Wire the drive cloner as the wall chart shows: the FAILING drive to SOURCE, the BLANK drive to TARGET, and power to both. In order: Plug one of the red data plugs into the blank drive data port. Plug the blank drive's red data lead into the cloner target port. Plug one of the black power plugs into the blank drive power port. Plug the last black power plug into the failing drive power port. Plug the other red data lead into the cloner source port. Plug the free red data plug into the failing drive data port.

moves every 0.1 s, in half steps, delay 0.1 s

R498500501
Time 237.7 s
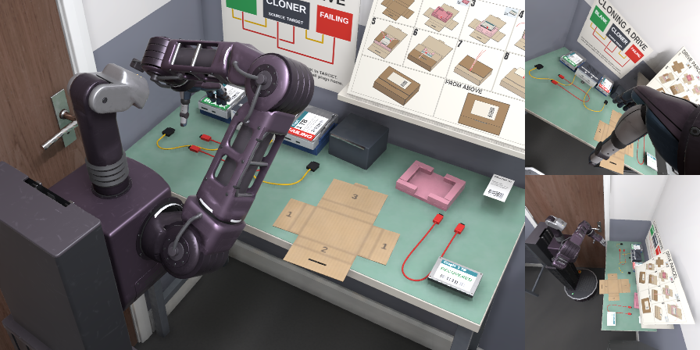C541 R464699527500600500560500580081t513490603i518589604m503590605r489590602l476588586e503644467

hold
Ri501500500r500491501l500498501
Rm501500500r500464495l502480506
Ri502500500m502500500r502446473l505455497
Rr502457456l506449473
Rr502480463l503468461
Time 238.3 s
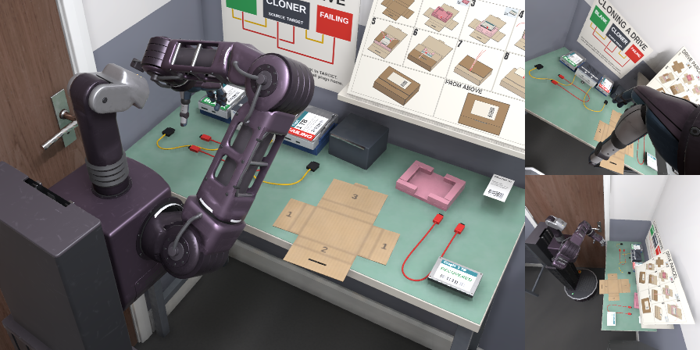C541 R464699527500600500560500580081t513490603i519589604m504590605r489553596l478566591e503644467

Rl502489471
Rl501499488
Rr500500496l501500495
Rr500501497l500501497
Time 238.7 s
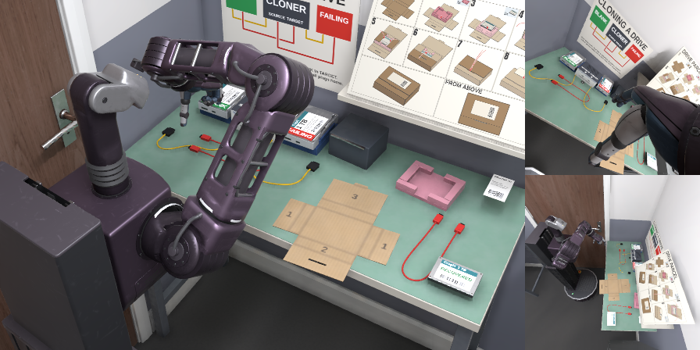C541 R464699527500600500560500580081t513489603i520589604m505590605r491533559l482532554e503644467

Rr500501497l500501497
Rl500500499e499494503
Re500488504
R497502499e501484506
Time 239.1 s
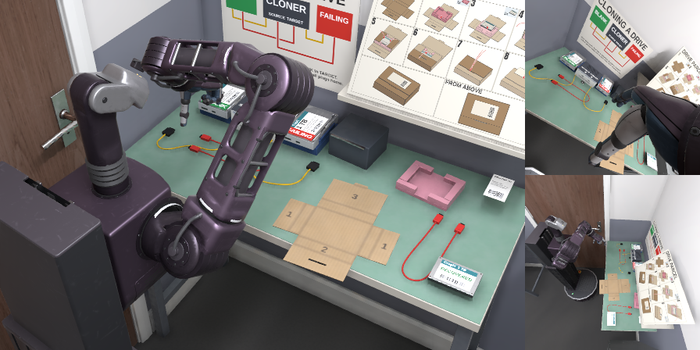C541 R464699527500600500560500580081t513489603i520589604m505590605r492534556l482533550e503644467

Re502484508
Re501482509
Re502478511
Re501476513
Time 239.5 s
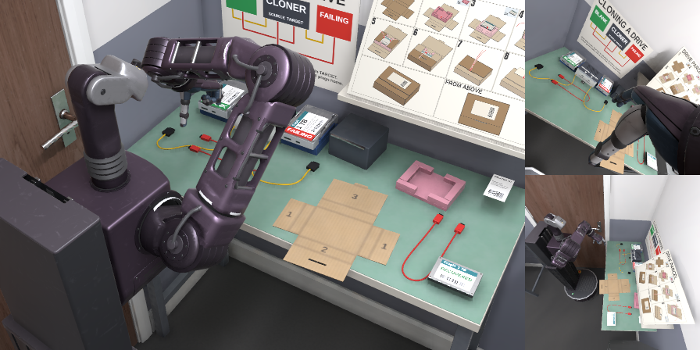C541 R464699527500600500560500580081t513489603i520589604m505590605r492534556l482533550e503641468

Re501474513
Re500472516
Re499470519
Re499468522
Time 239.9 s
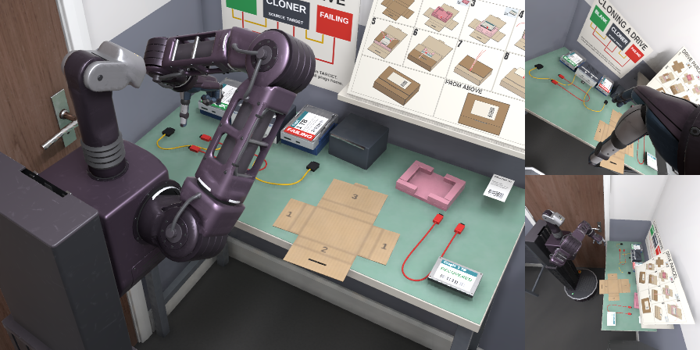C541 R464699527500600500560500580081t513489603i520589604m505590605r492534556l482533550e503634472

Re499466522
Re497466523
Re496466525
Re496468525
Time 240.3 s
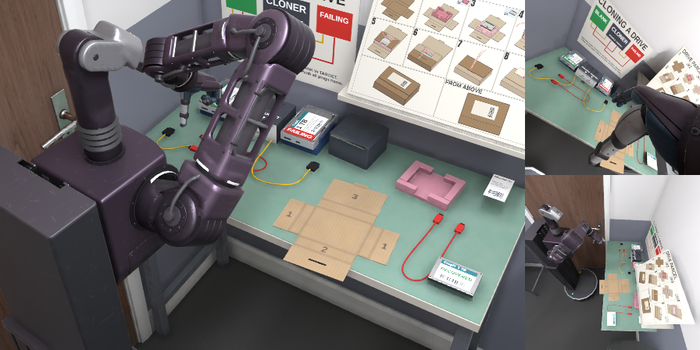C541 R464699527500600500560500580081t513489603i520589604m505590605r492534556l482533550e503627476

Re496470525
Re496472525
Re496474528
Re496474528
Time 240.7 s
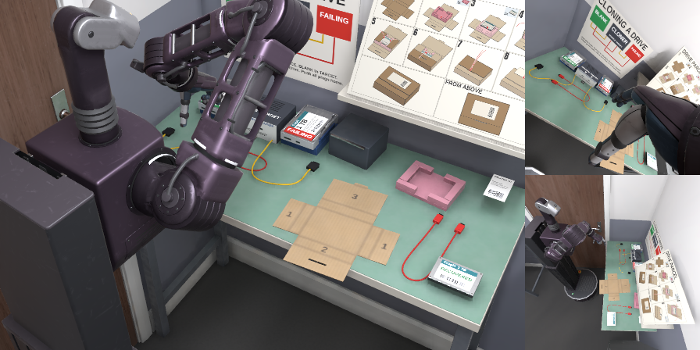C541 R464699527500600500560500580081t513489603i520589604m505590605r492534556l482533550e502623480

Re494474529
Re494476529
Re494478529
Re496480528
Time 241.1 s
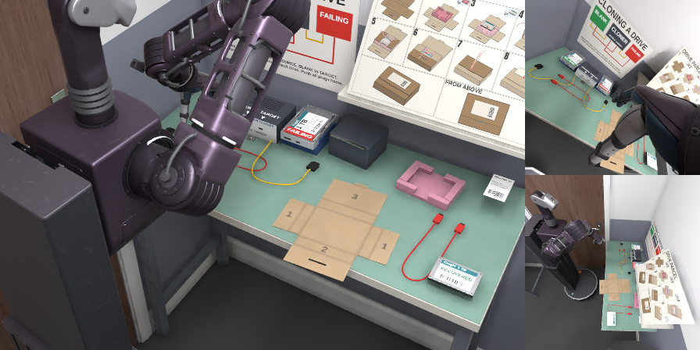C541 R464699527500600500560500580081t513489603i520589604m505590605r492534556l482533550e501617487

Re496482528
Re496482528
Re494482529
Re494484529
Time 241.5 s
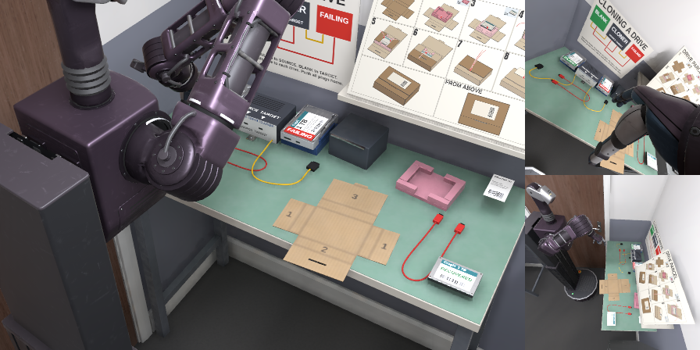C541 R464699527500600500560500580081t513489603i520589604m505590605r492534556l482533550e501614491

Re495486526
Re494488522
Re497490518
R497498499e496492514
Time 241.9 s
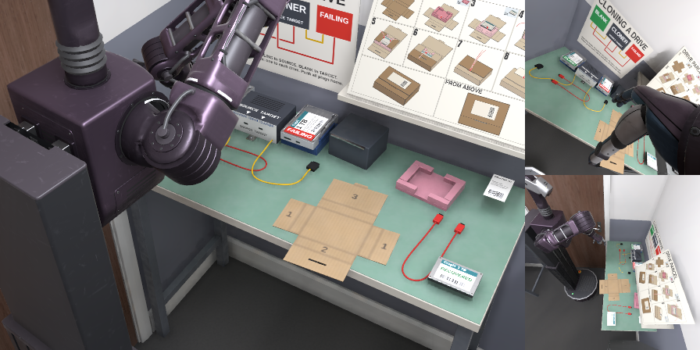C541 R464699527500600500560500580081t513489603i520589604m505590605r492534556l482533550e499611497

Re498494513
hold
Re500496507
R500498500
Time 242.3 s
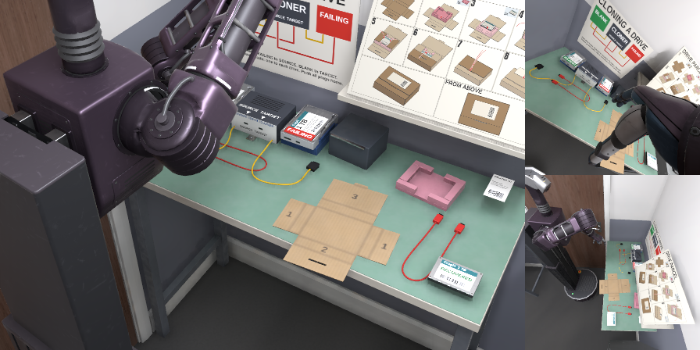C541 R464699527500600500560500580081t513489603i520589604m505590605r492534556l482533550e499610499

hold
hold
R497498499
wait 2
R516510495497502502500e526516496
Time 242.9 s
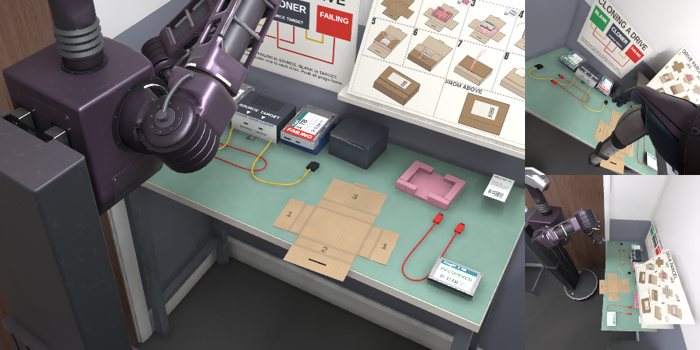C541 R464699527500600500560500580081t513489603i520589604m505590605r492534556l482533550e499610499

R536522490493506504500e547526489
R561536485490518511500e561532478
R574544480484532516500e573538466
R579548477479550524500e585548455
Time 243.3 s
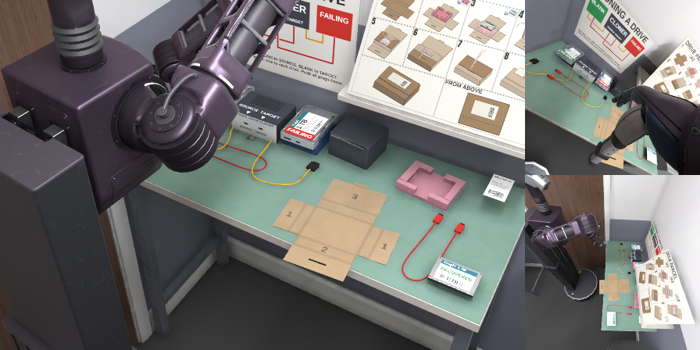C541 R470703526497600496564505576081t513489603i520589604m505590605r492534556l482533550e506614497

R580548474477564528500e584552449
R575546474480576530500e574548445
R569542471487584529500e566544443
R561540469493588520500e552542451
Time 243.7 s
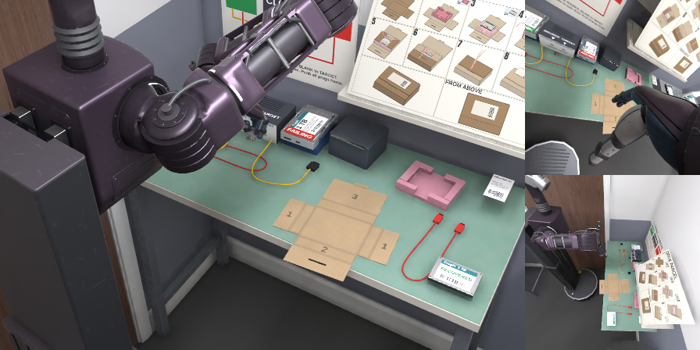C541 R487713520472595489588530537081t513489603i520589604m505590605r492534556l482533550e525626485

R555536468497592511500e540536461
R549534469499596503500e530534468
R545532469500598500500e525532471
R542530469499600498500e522530473
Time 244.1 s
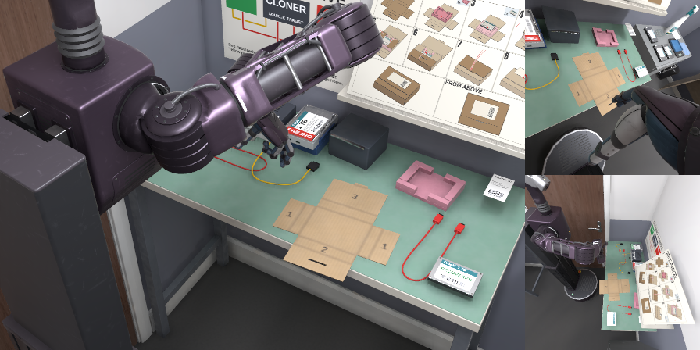C541 R497719515463593506591538486081t513489603i520589604m505590605r492534556l482533550e531631479

R539526468499600498500
R536526467499600498500
R532526467500600500500
R530526468500600500500
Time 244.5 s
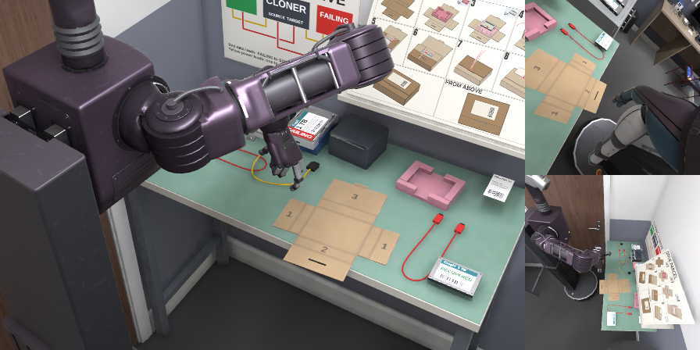C541 R506726509478593530556537426081t513489603i520589604m505590605r492534556l482533550e536639471

R530524468499600498500e516522465
R530522468499602498500e516520460
R526522469500602500500e518518452
R525522467500602500500e519528445
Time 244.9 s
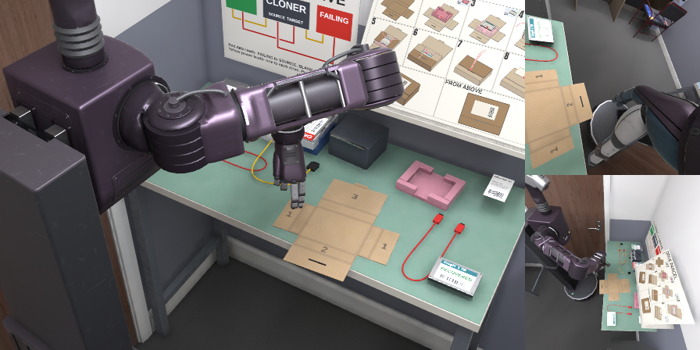C541 R513730504499593537504537407081t513489603i520589604m505590605r492534556l482533550e539642466

R525522464500600500500e516534437
R525522464499600498500e517532430
R526522462498600501500e512526433
R527522459493598509500e508522435
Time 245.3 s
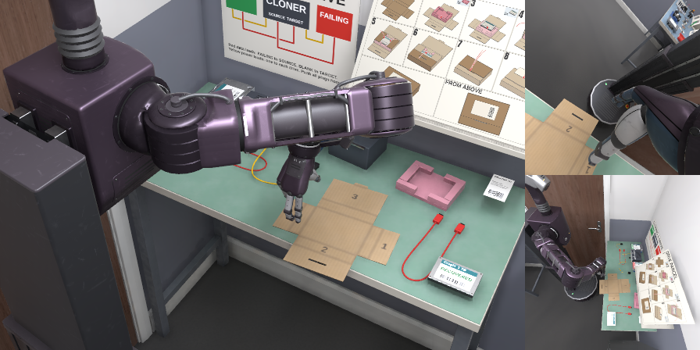C541 R519735497523593530444537426081t513489603i520589604m505590605r492534556l482533550e542648454

R529520458491596519500e505518434
R532522451488590530500
R534522443490584538500
R534526424495570540500
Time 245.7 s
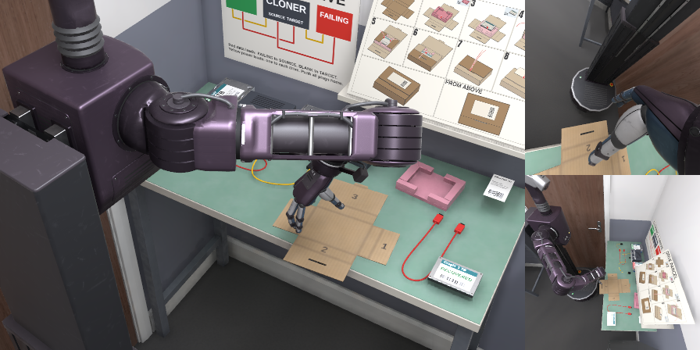C541 R526740486521598504404521482081t513489603i520589604m505590605r492534556l482533550e543654437

R532526409501554537500
R526526399502534524500
R519520401
R511514420
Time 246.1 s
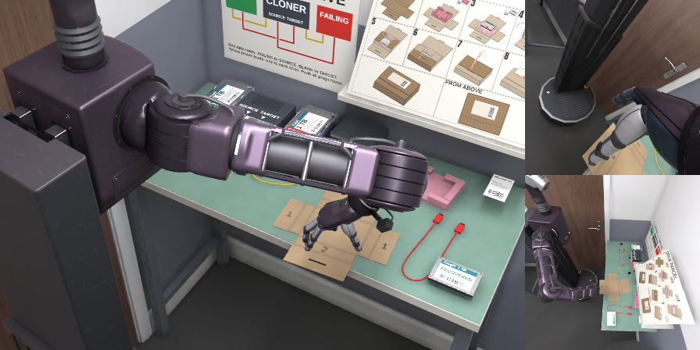C541 R531745471501600500401501513081t513489603i520589604m505590605r492534556l482533550e542657424

R503508442
R501504469
R498502489
hold
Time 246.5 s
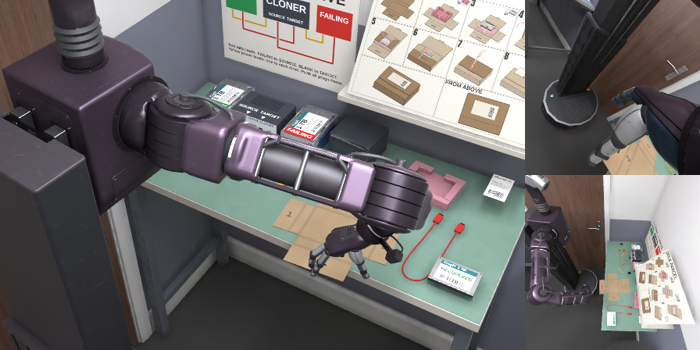C541 R533747458500600501401500514081t513489603i520589604m505590605r492534556l482533550e540656415

hold
hold
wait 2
R497498502
hold
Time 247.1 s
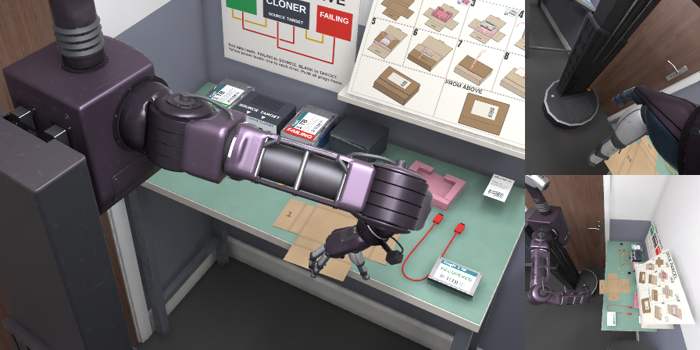C541 R533747458500600500401500514081t513489603i520589604m505590605r492534556l482533550e540656415

hold
hold
B501500502
B502500508
B505500516
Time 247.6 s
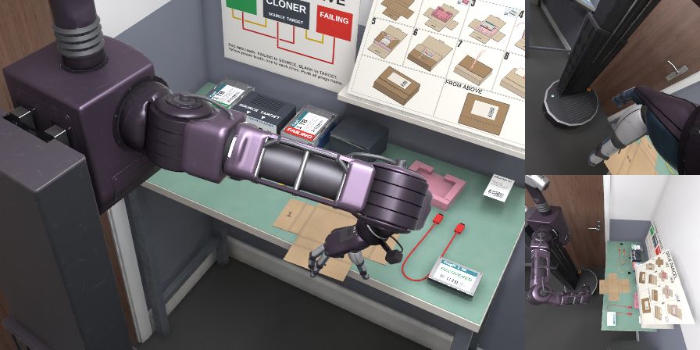C541 R533747458501600500401500514081t513489603i520589604m505590605r492534556l482533550e540656416

B508500525
B511500533
B513500542
B515500549
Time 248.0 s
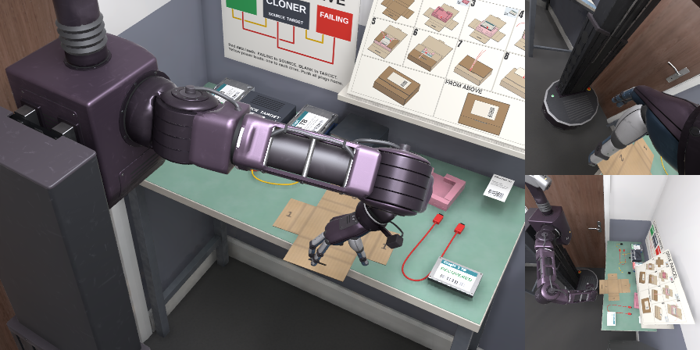C541 R534747470501600501400500505081t513489603i520589604m505590605r492534556l482533550e545656431

B517501556
B519501562
B521501567
B522501572
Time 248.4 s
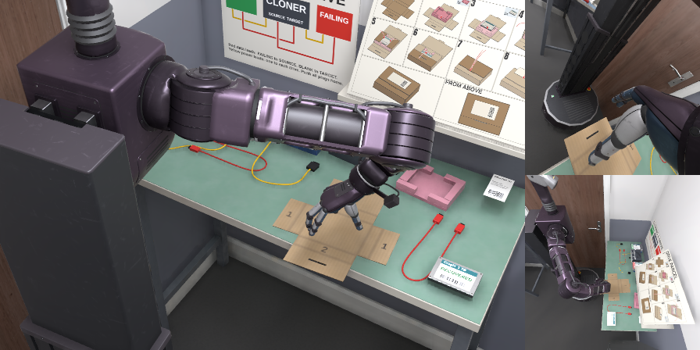C541 R533747492500600501400500490081t513489603i520589604m505590605r492534556l482533550e550656452

B523501577
B524501580
B526501582
B526501583
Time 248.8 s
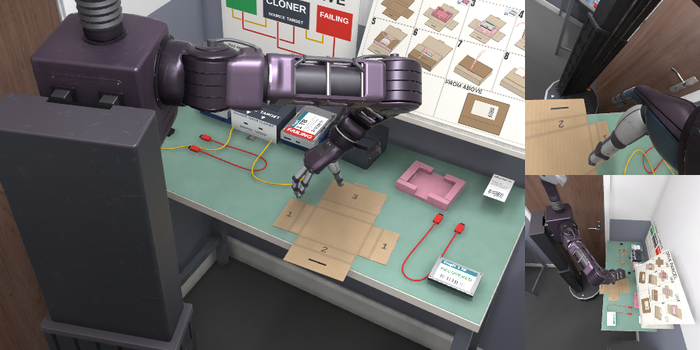C541 R526747524500600501405500468081t513489603i520589604m505590605r492534556l482533550e551656488

B526501584
B526501584
B525501581
B524502577
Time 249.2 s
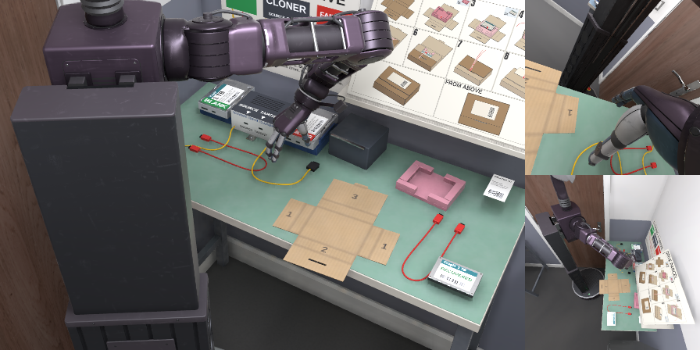C541 R507747560500600500418500443081t513489603i520589604m505590605r492534556l482533550e540656538

R498498497500500500500 B523502575
B521501570
B520500565
B518500560
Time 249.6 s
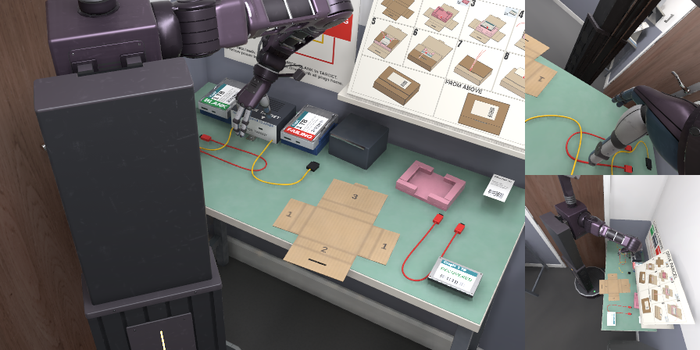C541 R485747584500600500432500427081t513489603i520589604m505590605r492534556l482533550e523656568

B517501554
B514501546
B512500539
B509500531
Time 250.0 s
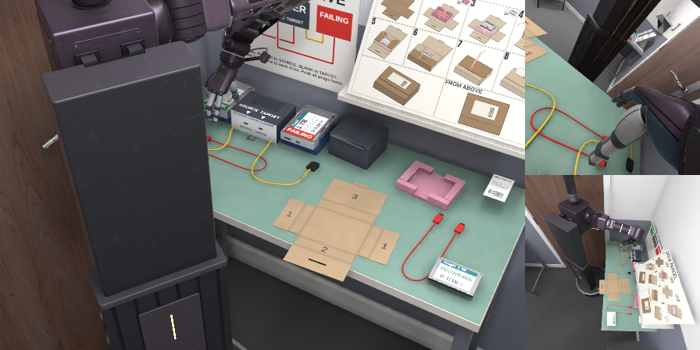C541 R470747596500600500443500418081t513489603i520589604m505590605r492534556l482533550e511656583

B507500521
B504500513
hold
hold
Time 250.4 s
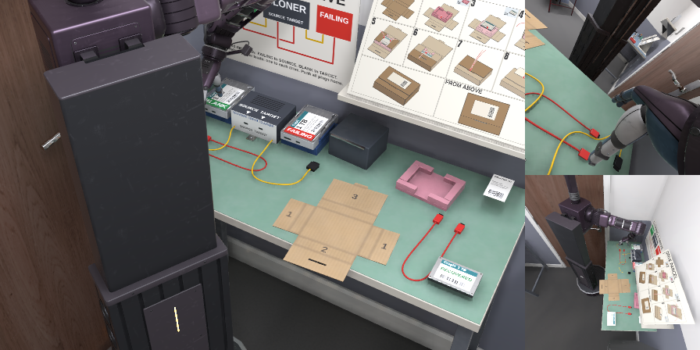C541 R461747602500600500449500414081t513489603i520589604m505590605r492534556l482533550e503656592

R499502498t500501500i500499500m500499500 B500500500
R493518509t500512501i500485501m500488500
R485536525500498500500t500511501
R477556539t500514501i500487500m500488500
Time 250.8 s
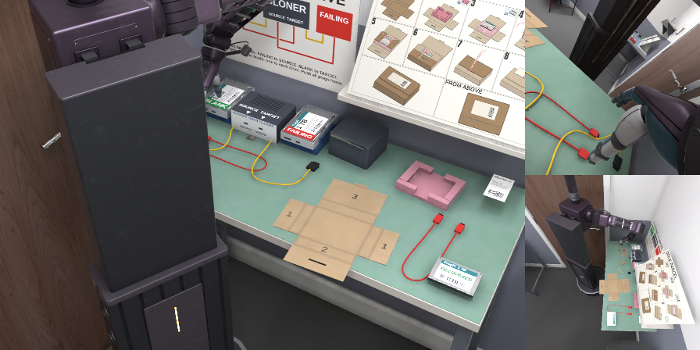C541 R460749603500600500449500414073t513496604i520580606m505583605r492534556l482533550e500658594

R474566547500498500500t500512500i500489500m500488500
R481564534t500513500i500488500m500488500
R488554519t500513500i500489500m500488500
R496530505t500504500i500495500m500495500
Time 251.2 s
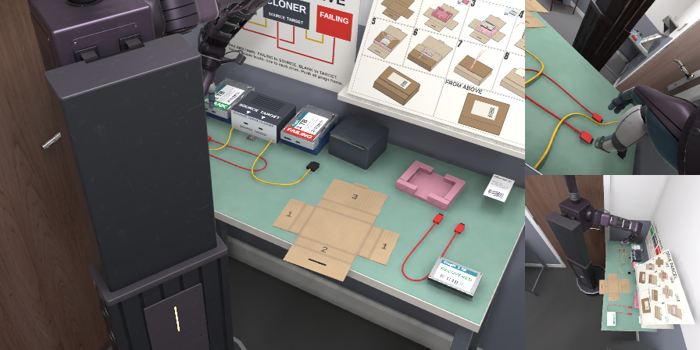C541 R456762611500600499450499413043t513511605i520565605m505568605r492534556l482533550e488668598

Rt500503500i500497500m500495500
Rt500500499i500499500m500499500
R499498498t500507499i500496499m500496499r500500499l500500499
Rt500503500i500499500m500498500r500499500l501500500
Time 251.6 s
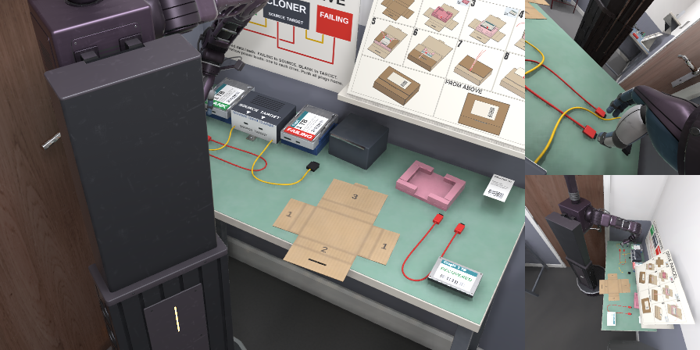C541 R456764611500600500450500413034t513515604i520561605m505563605r492534556l482533550e487669599

R499506498t500507499i500496499m500496499r500500499l500500499
R500520500t500499500i500502500m500500501r500500501l500500501
R501536502
R501552502t500497501
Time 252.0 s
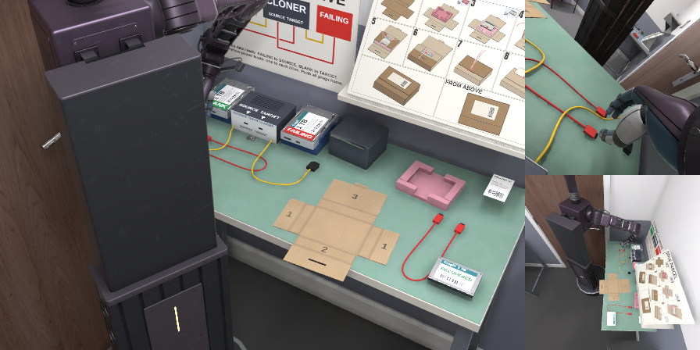C541 R456767612500600500450500413026t513520604i520559605m505560605r492534555l482533550e485672598

R501560502
R500560500m500500499l500500499
R499550498r500500499
R501538497
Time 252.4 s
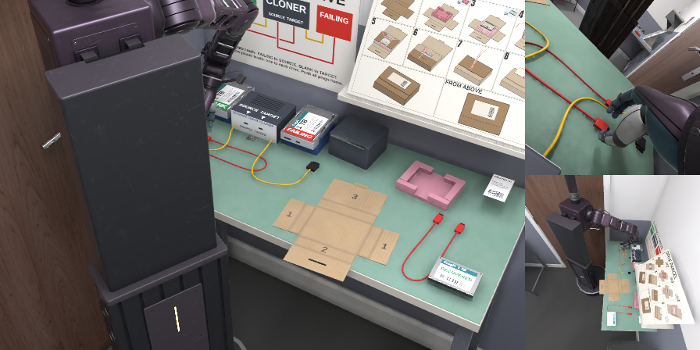C541 R456777612500600500450499413030t513518605i520561605m505561606r492534556l482533551e479681597

R501522497
R499510498
hold
hold
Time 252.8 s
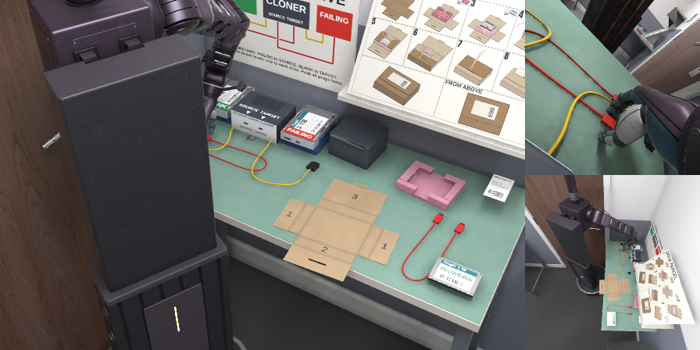C541 R456781612500600500450500413030t513518604i520561605m505561605r492534555l482533550e475686595

hold
R498502497
R498500497t500505500i500495500m500495500
Rt500511500i500489500m500489500
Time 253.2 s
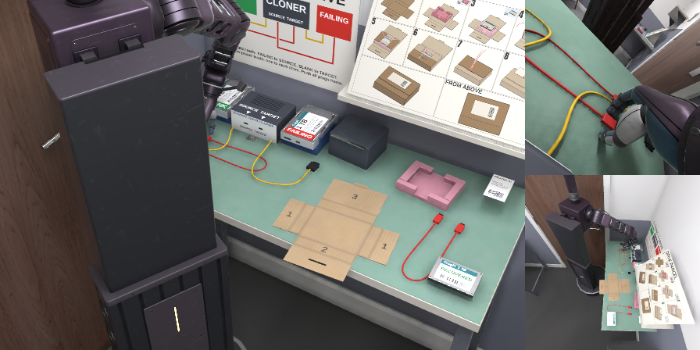C541 R456781612500600501450501413029t513518605i520560605m505560605r492534555l482533550e475685596

Rm500489500
R500500496t500510498i500498499m500497499
R499500494t501521494i499494498m500494497r500500498l501501498
Rt502526491i498490497m499491496
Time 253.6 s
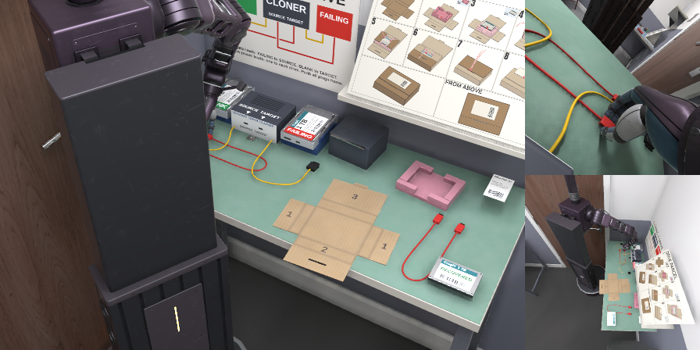C541 R457781612500600500450500413013t513527604i520553604m505552604r492534555l482533549e476685596

Rt502521493i498488497m499489496r500500497
Ri498488496l500500498
Rm500489495r500500498
Rt502520492r500500498l500500498
